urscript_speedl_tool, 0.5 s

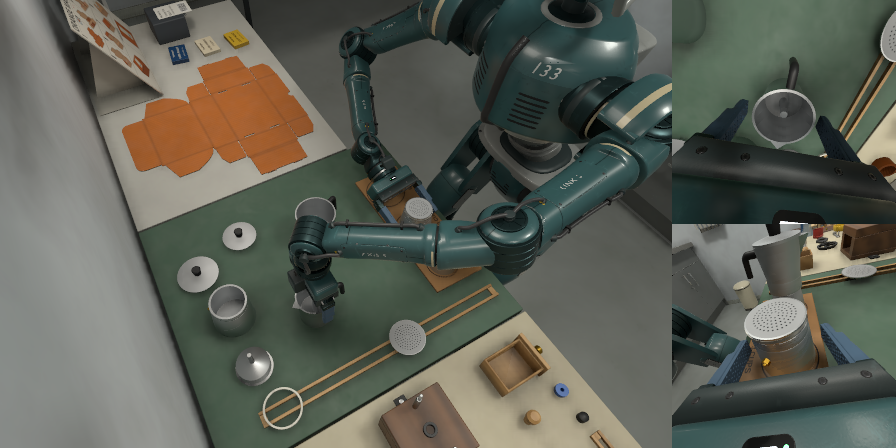R 188 853 616, 55 34 -76, -81 0 -59, 98. L -42 815 398, 0 100 0, 48 0 -88, 96. Base. Camera 1674, 0 82 58, 100 0 0

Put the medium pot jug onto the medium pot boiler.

speedl(in_tool([0.000, 0.000, 0.001, 0.00, 0.00, 0.00]), a=5) # right
rq_move(154) # right
speedl(in_tool([0.000, 0.000, 0.001, 0.00, 0.00, 0.00]), a=5) # left
rq_move(87) # left
set_base([0.000, 0.000, 0.000])
